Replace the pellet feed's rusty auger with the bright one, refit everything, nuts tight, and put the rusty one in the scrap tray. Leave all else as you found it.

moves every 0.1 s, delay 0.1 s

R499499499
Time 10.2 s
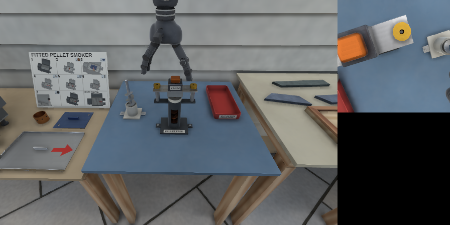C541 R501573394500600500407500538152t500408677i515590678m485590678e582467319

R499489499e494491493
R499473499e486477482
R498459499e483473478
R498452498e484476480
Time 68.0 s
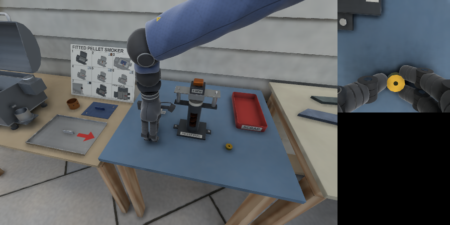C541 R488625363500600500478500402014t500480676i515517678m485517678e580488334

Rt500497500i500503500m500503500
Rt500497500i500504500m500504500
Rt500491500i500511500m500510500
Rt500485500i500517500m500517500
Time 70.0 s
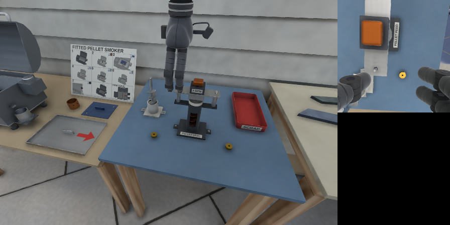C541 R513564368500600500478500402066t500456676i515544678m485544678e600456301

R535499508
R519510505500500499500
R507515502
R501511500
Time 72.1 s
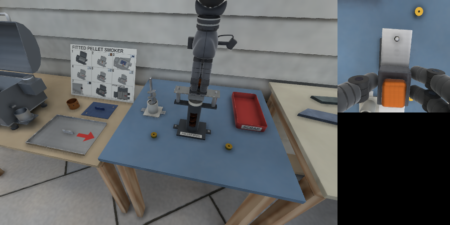C541 R529575372500600500478500402042t500468676i515533678m485532678e611461301

Rt500526491i500482495m500482495
Rt500524492
Ri500482495m500482495
Ri500481495
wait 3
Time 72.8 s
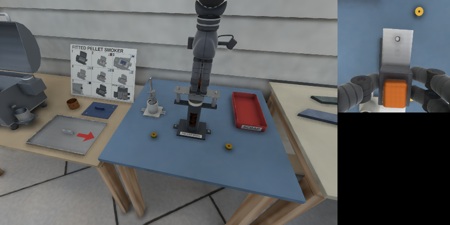C541 R529575372500600500478500402038t500471676i515532678m485532678e611461301

R498490499e497494495
R498480499
R498471498
R498468496
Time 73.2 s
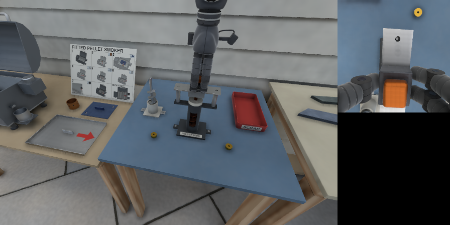C541 R529570372500600500478500402038t500471676i515532678m485532678e610459299

R497478489
R495495481
R493518472
R491535466e515515508
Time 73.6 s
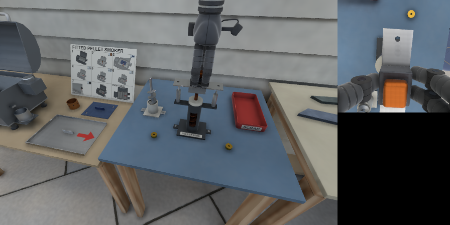C541 R528565366500600500478500402038t500471676i515532678m485532678e610456295

R491546463e515519512
R491549463e513521516
R491550466e510523519
R492552469e506525522
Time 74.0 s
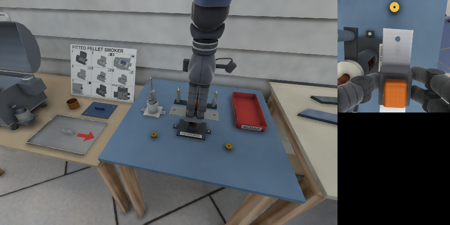C541 R525583353500600501478501402038t500471676i515532678m485532678e616463299

R494554475e503529526
R496552483e501530527
R497543490e500527523
R498531496e500521517
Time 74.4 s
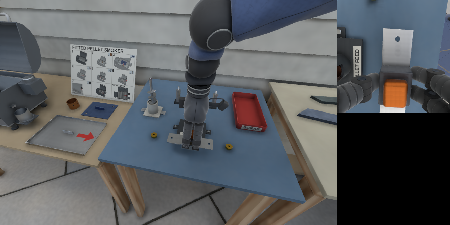C541 R523610342500600500478500402038t500471676i515532678m485532678e616474310

R499519499e500514511
R499511499
R499503499
hold
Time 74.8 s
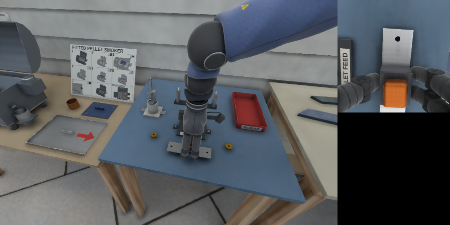C541 R523619341500600500478500402038t500471676i515532678m485532678e615481316

hold
hold
R499500500t500512497i500490498m500490498
Rt500499500i500499500m500499500
Rt500499500i500502500m500502500
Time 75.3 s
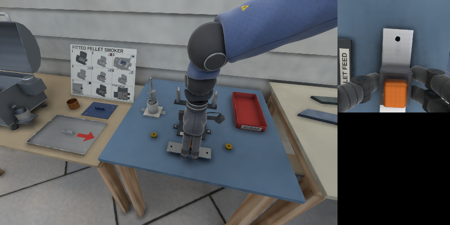C541 R523619341500600500478500402038t500471676i515532678m485532678e615481316

Rt500498500i500503500m500503500
Rt500497500i500504500m500504500
Rt500490500i500508500m500508500
Rt500485500i500510500m500511500
R499497499t500488500m500508500
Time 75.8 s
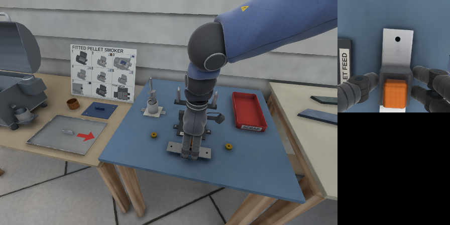C541 R523619342500600500478500402048t500466677i515537678m485537678e615481316

R499484499
R499466500t500498500
R499450500e504472473
R499442501e503467468
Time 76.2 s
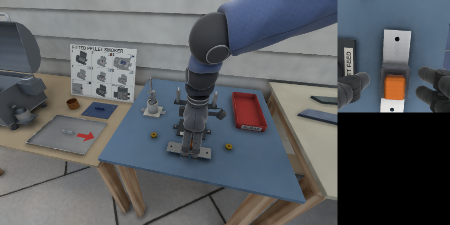C541 R523612341500600500478500402067t500454677i515544678m485544678e617477313

R499438504e503469468
R500439509e502473471
R501444516e498477475
R503450524e494480481
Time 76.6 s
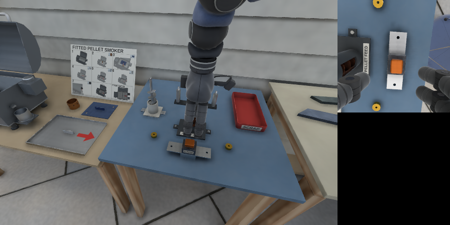C541 R523587344500600500478500402068t500454677i515544678m485544678e618464299

R504466532
R505482539
R506501544
R506513544e488510520
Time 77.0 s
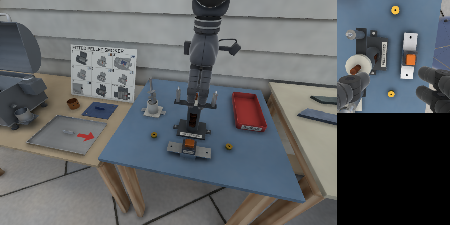C541 R525572355500600500478500402068t500454677i515544678m485544678e614458296

R505517536e490510518
R503514523
R501508511
hold
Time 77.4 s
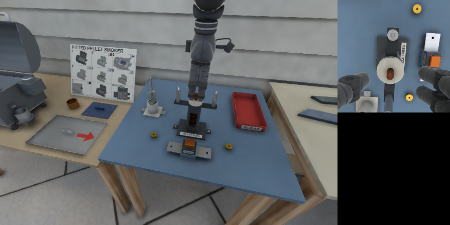C541 R528577371500600499478499402068t500454677i515544678m485544678e610462302

hold
hold
R498508499t500503500i500497500m500497500
R498517500t500505500i500495500m500495500
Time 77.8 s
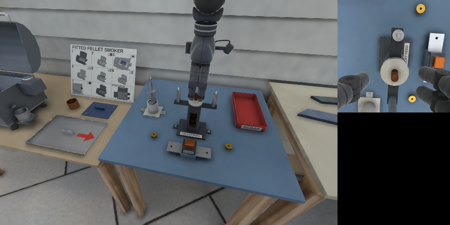C541 R528578373500600500478500402068t500454677i515544678m485544678e610462303

R499523500t500505500i500495500
R499521500t500505500i500495500m500495500
R499514499t500505500i500495500m500495500
R499507499t500505500i500495500m500495500
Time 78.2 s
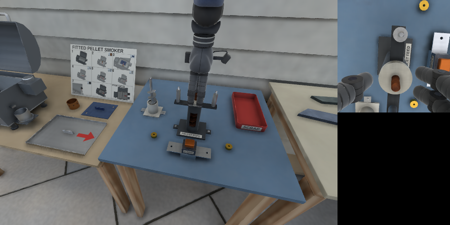C541 R528587373500600500478500402058t500459677i515540678m485540678e611467307

Rt500505500i500495500m500495500
Rt500505500i500495500m500495500
Rt500505500i500495500m500495500
Rt500501500i500495500m500495500
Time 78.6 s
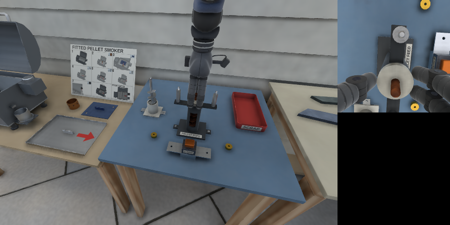C541 R528589373500600500478500402048t500464677i515535678m485535678e611468308

Rt500504499i500497499m500497499
Rt500509497i500494498m500495498
R499497499t500514496i500492498m500492498
R499486499i500492498
R498474499i500491498m500491498e497487488
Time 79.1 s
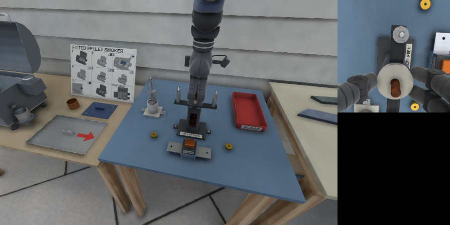C541 R528589373500600500478500402044t500466676i515533678m485532678e611468308

R498466499e495483485
R499463498e496483484
R502461495e499483482
R506462489
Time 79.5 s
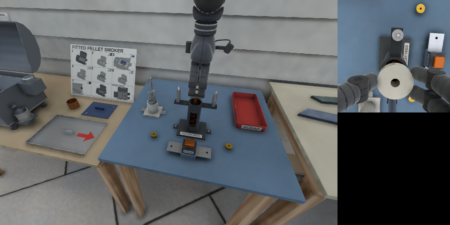C541 R528576372500600500478500402043t500467676i515533678m485533678e610461301

R515478476
R523498463
R529518456e541507478
R531531455e542513481
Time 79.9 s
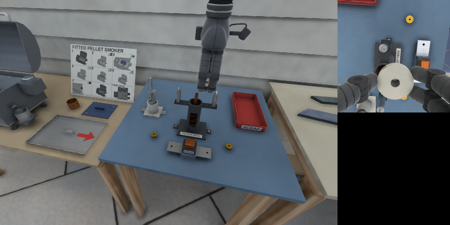C541 R535567363500600501478501402043t500467676i515533678m485533678e618457291

R530540455e542519485
R528543457e539522489
R526546460e536524493
R524550463e533527497
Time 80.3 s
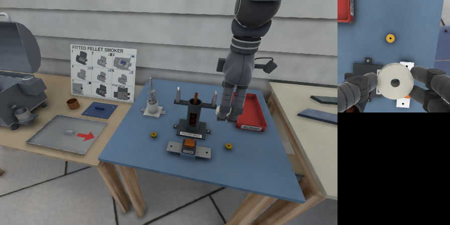C541 R547583344500600501478501402043t500467676i515533678m485533678e634464284

R521554468e528530504
R517556474e522533511
R511554482e516533517
R506549489e510531521
